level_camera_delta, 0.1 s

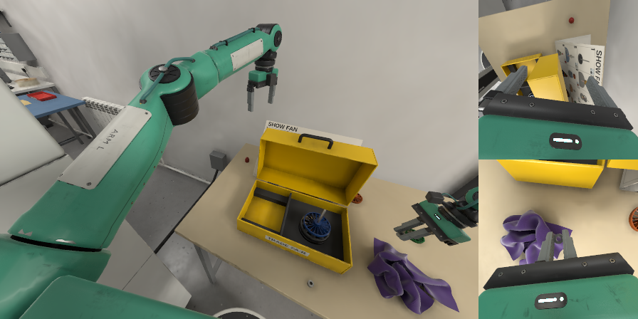R 529 519 245, -47 88 5, 11 0 99, 16. L 86 237 628, 0 100 0, 73 0 69, 110. Base. Camera 630, 0 64 77, 100 0 0

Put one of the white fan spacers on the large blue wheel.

R453484508500500500484 L500500500 B500500500
